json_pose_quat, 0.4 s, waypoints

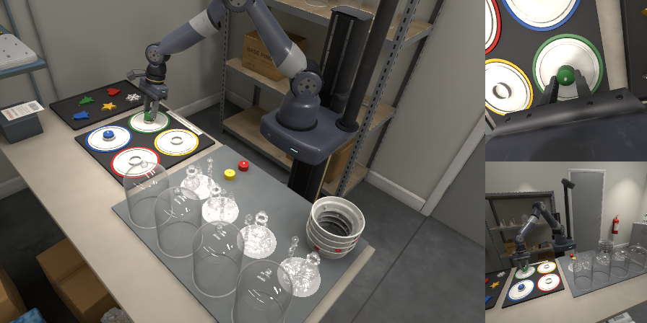R 463 -383 51, 26 0 -97, 0 -100 0, 33. Base. Camera 1031 569 763, -58 -49 -65, -69 72 8
{"arm": {"position": [0.463, -0.383, 0.051], "rotation": [0.001, 0.991, 0.002, 0.131], "gripper": 0.033}, "base": [0.000, 0.000, 0.000]}

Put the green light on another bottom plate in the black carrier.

{"arm": {"position": [0.464, -0.383, 0.047], "rotation": [0.001, 0.999, 0.002, 0.046], "gripper": 0.000}}
